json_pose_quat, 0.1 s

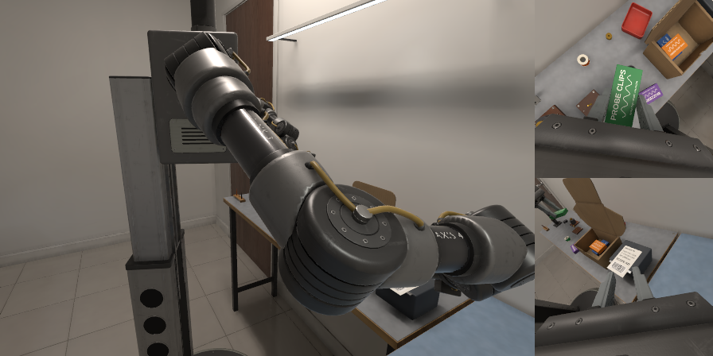R 533 -300 197, 25 80 -54, 93 -36 -10, 31. L 404 278 179, 40 -26 -88, -54 -84 0, 44. Base. Camera 129 -795 543, 10 96 -26, 99 -10 1
{"right": {"position": [0.533, -0.300, 0.197], "rotation": [0.305, -0.737, -0.476, -0.370], "gripper": 0.031}, "left": {"position": [0.404, 0.278, 0.179], "rotation": [0.069, 0.931, -0.274, 0.233], "gripper": 0.044}, "base": [0.000, 0.000, 0.000]}

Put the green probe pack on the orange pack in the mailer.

{"right": {"position": [0.547, -0.253, 0.185], "rotation": [0.338, -0.702, -0.533, -0.330]}, "left": {"position": [0.415, 0.221, 0.172], "rotation": [0.082, 0.913, -0.327, 0.228], "gripper": 0.034}}
